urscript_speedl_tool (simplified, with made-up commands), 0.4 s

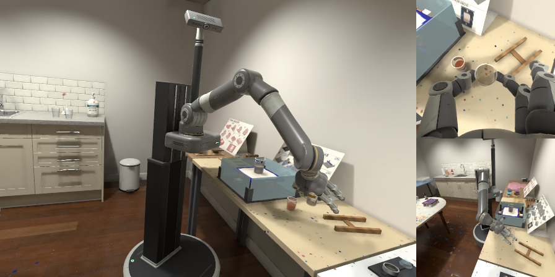R 478 385 908, 44 71 55, 79 -1 -62, 35, tips 0 -31 175, 30 100 174, 0 28 178, -30 94 176. Base. Camera 516, 2 20 98, 99 -10 0

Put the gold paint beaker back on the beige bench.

speedl(in_tool([-0.113, 0.003, 0.111, 0.00, 0.00, 0.00]), a=5)
rq_move(221)
set_thumb([0.000, 0.000, 0.000])
set_index([0.000, 0.000, 0.000])
set_middle([0.000, 0.000, 0.000])
set_ring([0.000, 0.000, 0.000])
set_base([0.000, 0.000, 0.000])
